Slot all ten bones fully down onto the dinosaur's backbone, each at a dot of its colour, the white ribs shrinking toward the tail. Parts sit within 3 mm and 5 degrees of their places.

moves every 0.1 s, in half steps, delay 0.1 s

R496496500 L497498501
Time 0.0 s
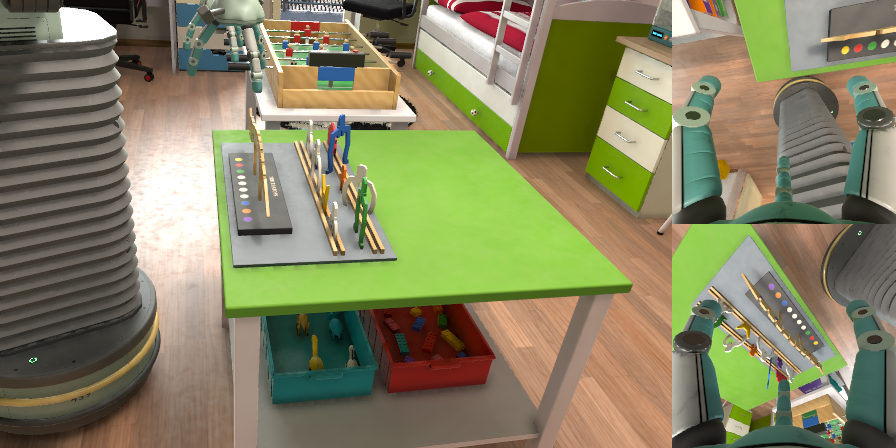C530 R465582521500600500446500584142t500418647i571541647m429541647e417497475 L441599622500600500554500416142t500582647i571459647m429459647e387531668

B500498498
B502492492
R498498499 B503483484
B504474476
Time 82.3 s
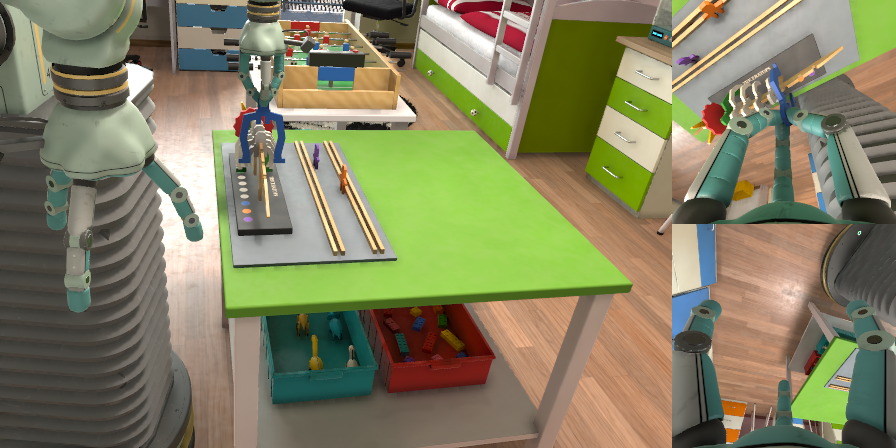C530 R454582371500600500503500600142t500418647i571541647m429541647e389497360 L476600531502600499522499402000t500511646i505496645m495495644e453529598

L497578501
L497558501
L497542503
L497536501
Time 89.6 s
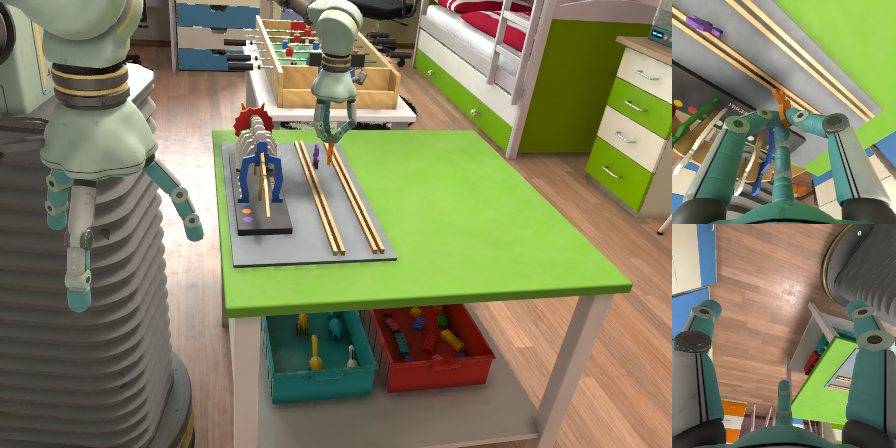C530 R454582371500600500503500600142t500418647i571541647m429541647e389497360 L510622549501600500597499476001t500510645i505494643m495495643e459548596

L457456467499548502500
L456456466500548500500
L456458466500548500500
L456460466500548500500
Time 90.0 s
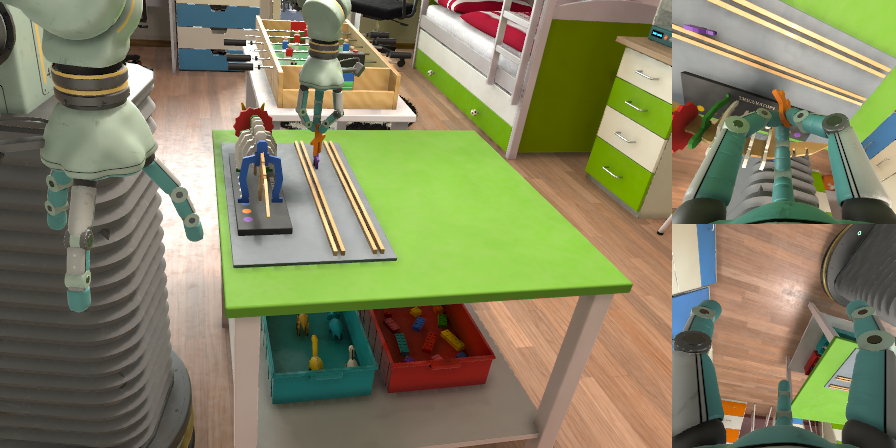C530 R454582371500600500503500600142t500418647i571541647m429541647e389497360 L503614543500600500586500449001t500510645i505494643m495495643e458542597

L456460466500546500500
L454462465500546500500
L453464463499546502500
L453466463499548502500
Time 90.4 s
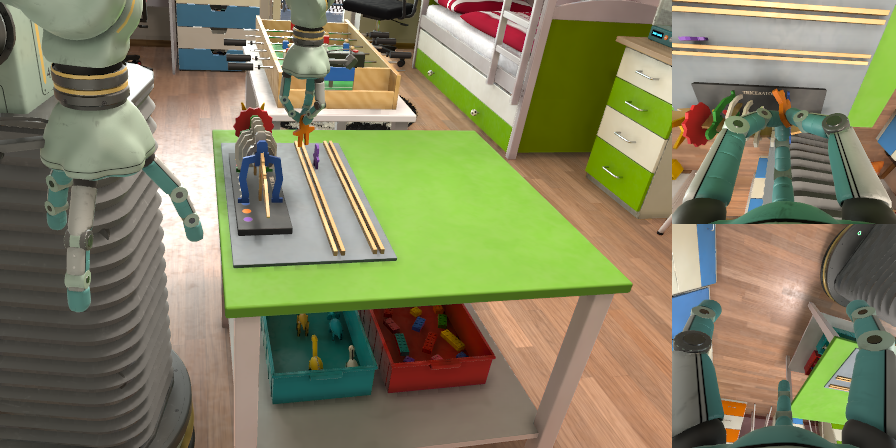C530 R454582371500600500503500600142t500418647i571541647m429541647e389497360 L495607537500600500567500426001t500510645i505494643m495495643e457537596

L451468462499548502500
L451470462500548500500
L449474461500546500500
L449478461500544500500
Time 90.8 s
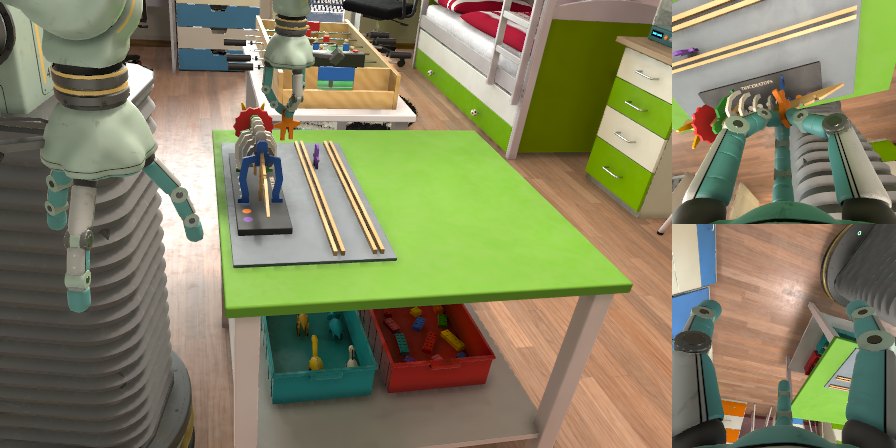C530 R454582371500600500503500600142t500418647i571541647m429541647e389497360 L487602530500600500542500409001t500510645i505494643m495495643e458532594

L454484465500534500500
L461490473499522502500
L476496486
L489498495
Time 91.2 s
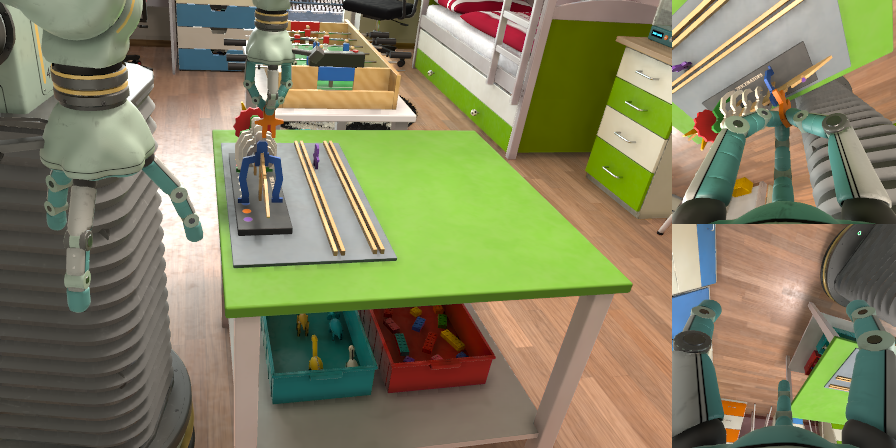C530 R454582371500600500503500600142t500418647i571541647m429541647e389497360 L479599524500600500522500402001t500510645i505494643m495495643e459530590

hold
hold
L499510502
L499526502
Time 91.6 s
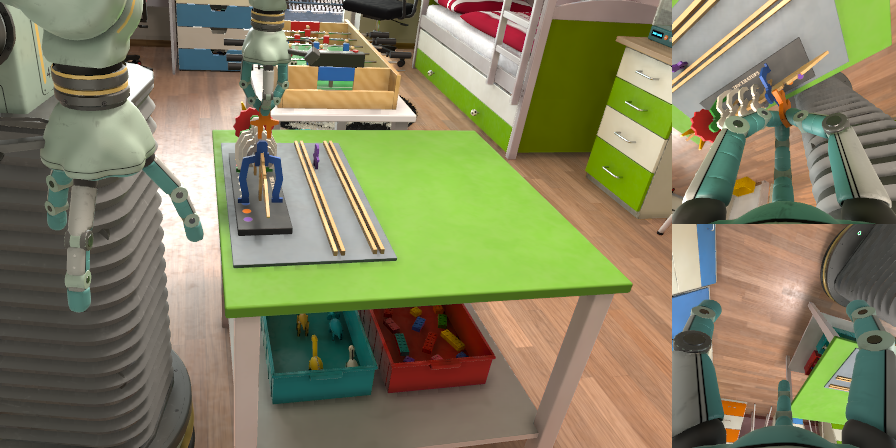C530 R454582371500600500503500600142t500418647i571541647m429541647e389497360 L477599523499600500520500402001t500510645i505494643m495495643e460530590

L499556502
L499578502
L499580502
L499568502498502499500
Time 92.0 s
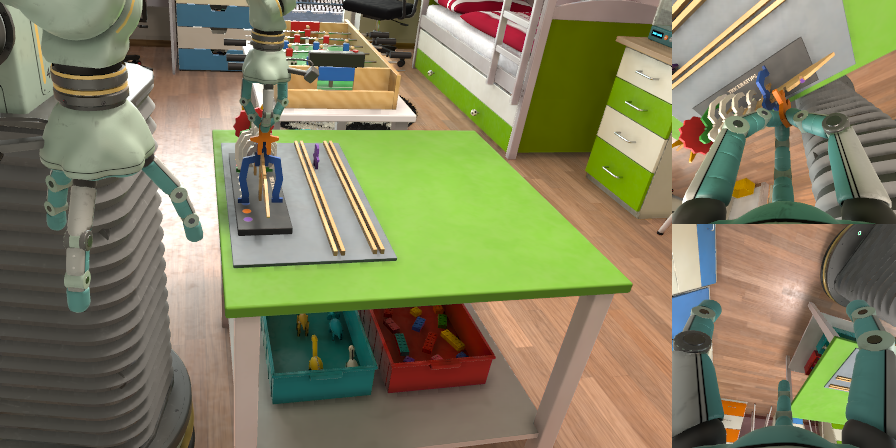C530 R454582371500600500503500600142t500418647i571541647m429541647e389497360 L478610522499600500520500402001t500510645i505494643m495495643e461535589

L499554502
L497546503
L497540503
L497542503
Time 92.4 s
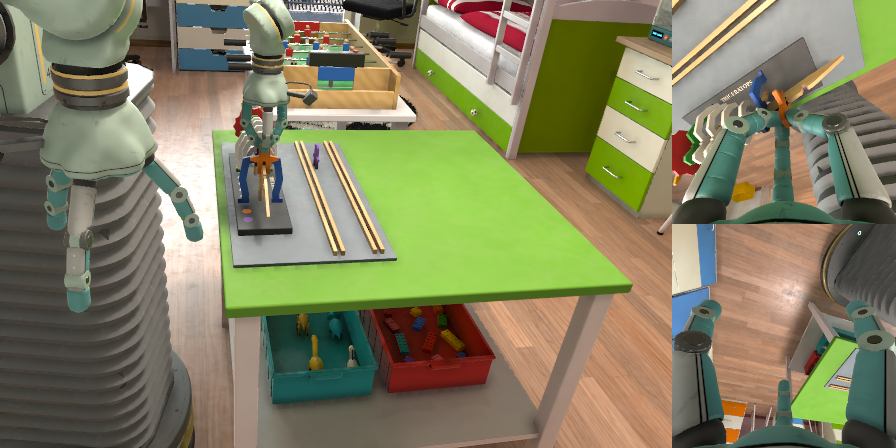C530 R454582371500600500503500600142t500418647i571541647m429541647e389497360 L478619522499600500519500402001t500510644i505494643m495494643e463542589

L499542502m530520470
L499538502i471520471
L499526502
hold
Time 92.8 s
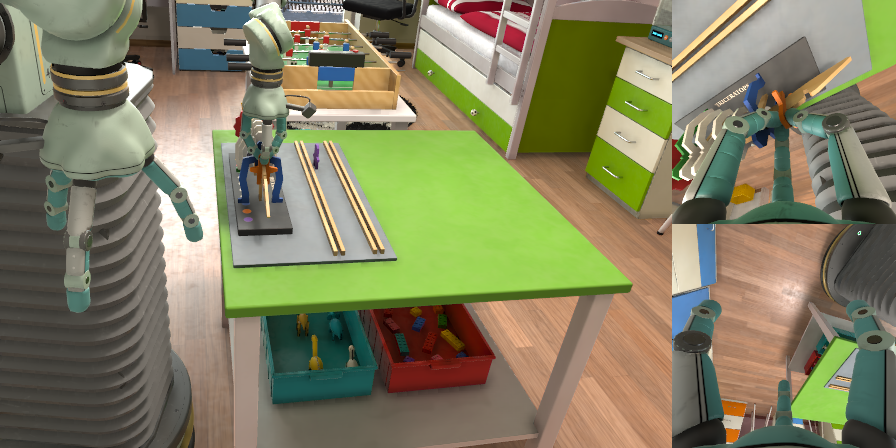C530 R454582371500600500503500600142t500418647i571541647m429541647e389497360 L478625522499600499519500402001t500510644i505494643m495494643e463546589

hold
hold
L498504504t500478487i477516480m524516479
L498494506t500492496i491506494m509506494
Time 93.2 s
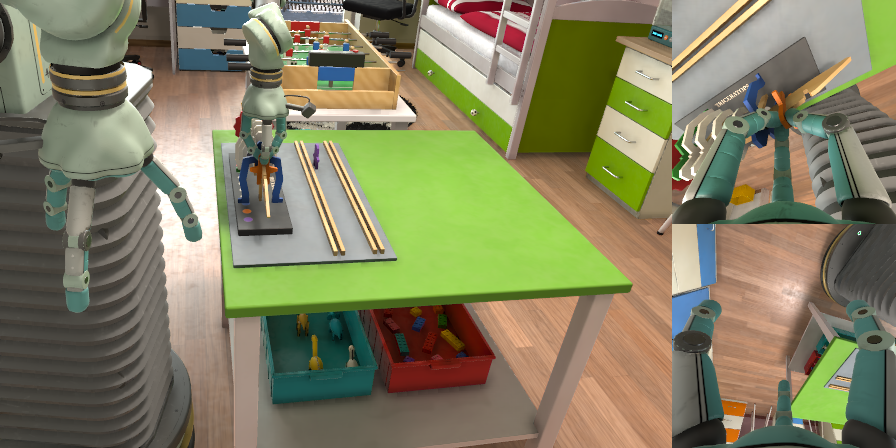C530 R454582371500600500503500600142t500418647i571541647m429541647e389497360 L478625522500600499519500402001t500510644i505494643m495494643e463546589

L498494506t500501500i501500500m499500500
L498494506t500502500i501499500m499499500
L498494506t500502500i502499500m498499500
L497490503t500503500i503498500m497498500
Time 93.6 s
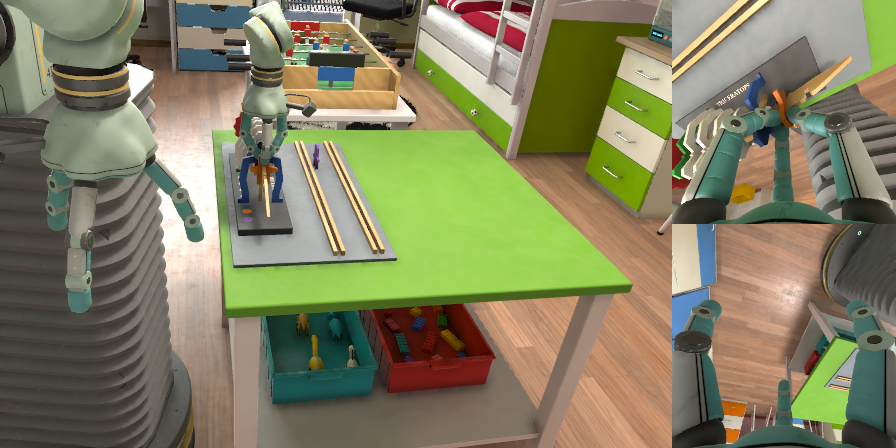C530 R454582371500600500503500600142t500418647i571541647m429541647e389497360 L478624523499600500519500402006t500513645i507493644m493493644e463546589

L497480503t500506500i507497501m493497501
L498466504500498500500t500508501i508497502m492497502
L501446509500492500500t500505501i507498502m492498502
L504432517500482500500i505499502
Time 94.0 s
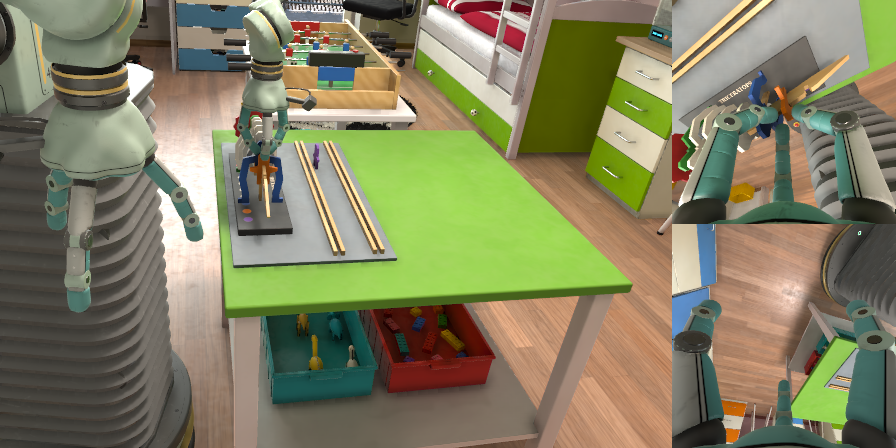C530 R454582371500600500503500600142t500418647i571541647m429541647e389497360 L478620523499600500520500402020t500520646i514490645m486490645e463544590

L512434533500470500500
L518448551500460500500i502500501m498500501
L523466564500454500500e465480542
L525480569500454500500i501500500e465490542
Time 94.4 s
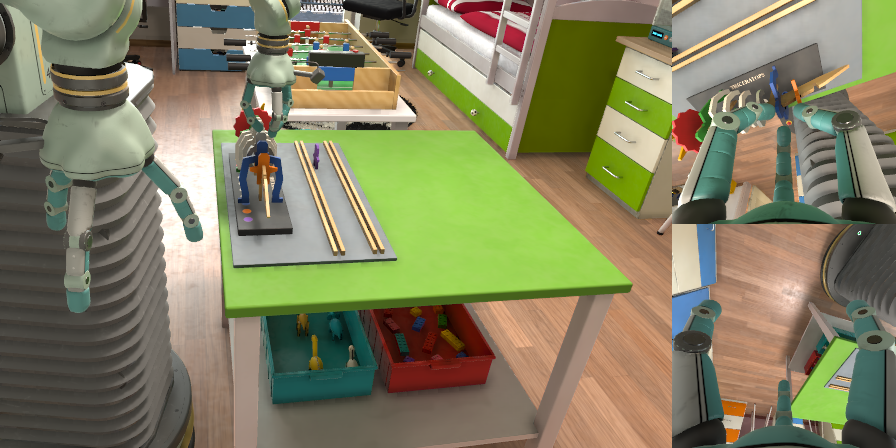C530 R454582371500600500503500600142t500418647i571541647m429541647e389497360 L480610529499600499538500407025t500521646i517490647m482490646e459538594

L526490572500454500500
L526498574502454501500
L526504574502452501500
L526510572500452500500
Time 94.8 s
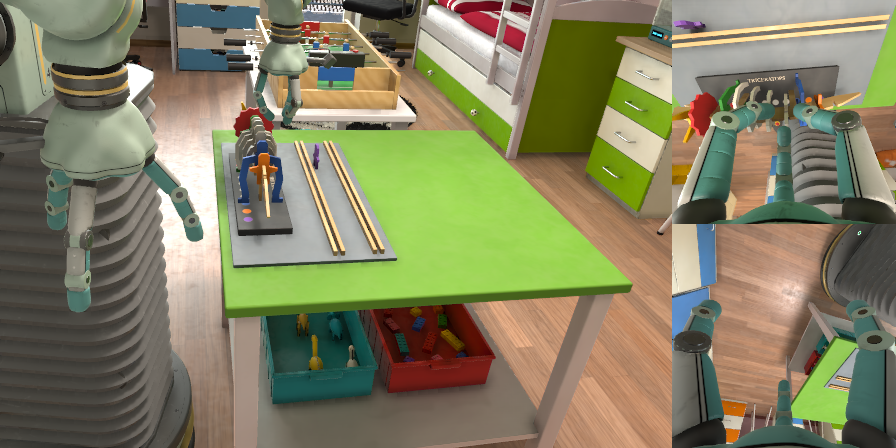C530 R454582371500600500503500600142t500418647i571541647m429541647e389497360 L485608542499600499563500422026t500521646i518490646m482490647e452537602

L526514572501454498500
L526516572501454498500
L525518571503454499500
L525520569500454500500
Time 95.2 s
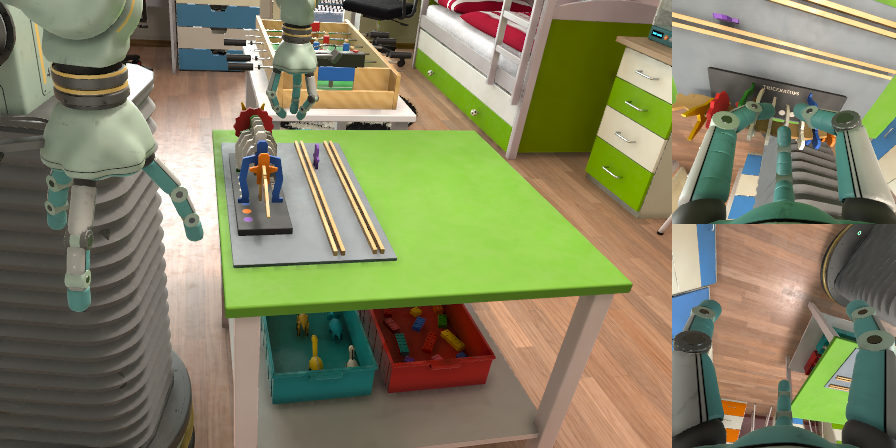C530 R454582371500600500503500600142t500418647i571541647m429541647e389497360 L490611555499600499583500444026t500521646i518490646m482490647e447540608

L525524569501454498500
L526526567501454498500
L524528566503454499500
L522530566502452501500
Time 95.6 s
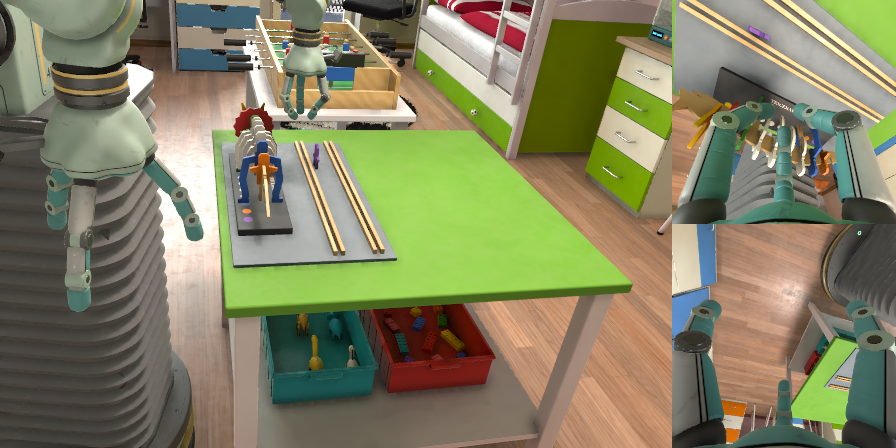C530 R454582371500600500503500600142t500418647i571541647m429541647e389497360 L495615566500600499594500466026t500521646i518490646m482490647e443544612

L523532564500452500500
L524534562501454498500
L523540559501454498500
L521544559501454498500
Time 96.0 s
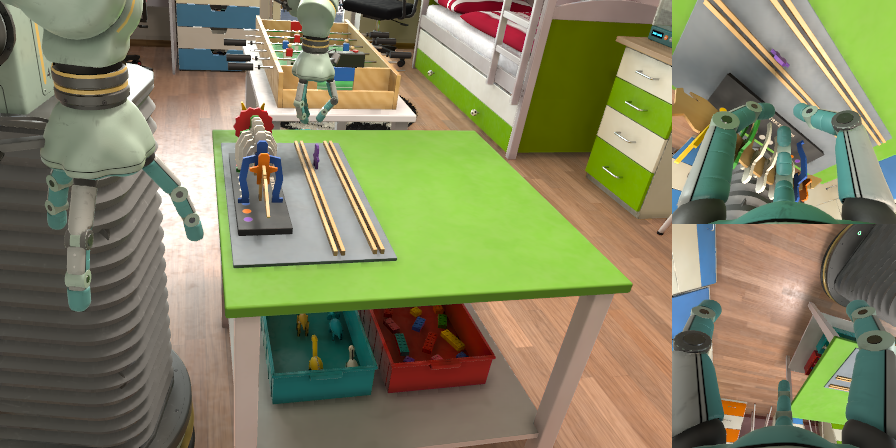C530 R454582371500600500503500600142t500418647i571541647m429541647e389497360 L500622578500600500600500499026t500521646i518490646m482490647e441548614

L519552553501458498500
L516558546501462498500
L510554528501476498500
L504544512
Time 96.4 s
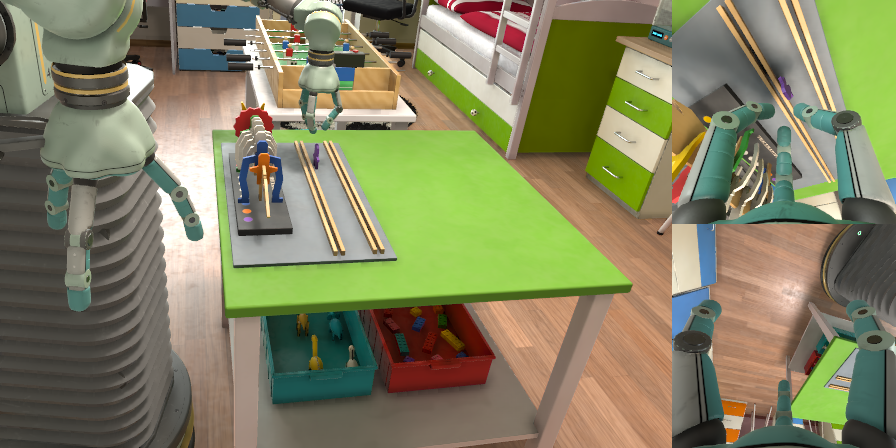C530 R454582372500600500503500600142t500418647i571541647m429541647e389497360 L503631587500600500598500522026t500521646i518490646m482490647e440553615

L499524502
hold
L497500501
hold
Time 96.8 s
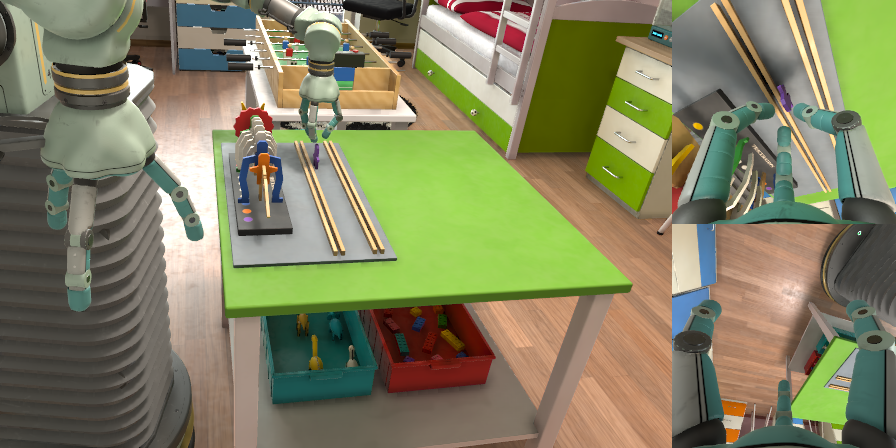C530 R454582371500600500503500600142t500418647i571541647m429541647e389497360 L504637588501600500596499527026t500521646i518490646m482490647e441557614

hold
L498504499
L498514499
L498528499499500502500
L498536499t500497500i497502500m504502500
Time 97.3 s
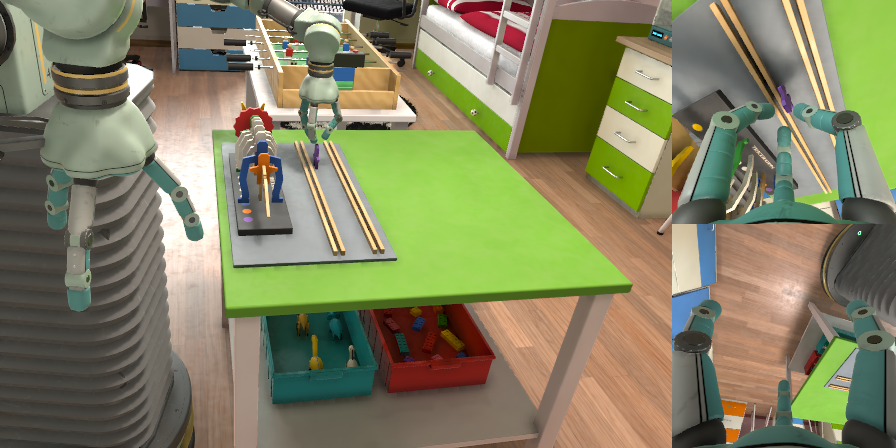C530 R454582372500600500503500600142t500418647i571541647m429541647e389497360 L504638588501600500596499527026t500521646i518490646m482490647e441557614

L498534499t500496500i496502500m505503500
L498524499t500496500i496502500
L498512499t500496500i496503500m505503499
Lt500496500i496503500m505503499
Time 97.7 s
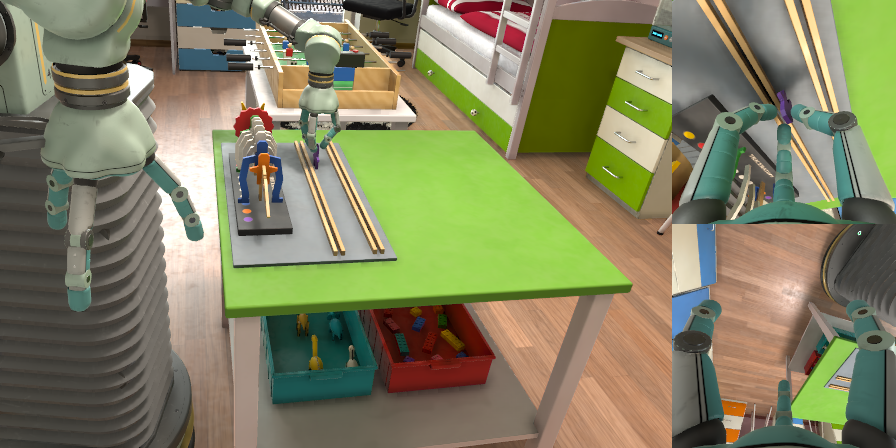C530 R454582372500600500503500600142t500418647i571541647m429541647e389497360 L504644588500600500596500527018t500518646i515491647m486492647e442560613

Lt500496500i496503500m505502500
L498496499t500496500i495502500m504502500
L498484499t500501500i497501500m504502500
L498470499t500494497i492505495m507505495
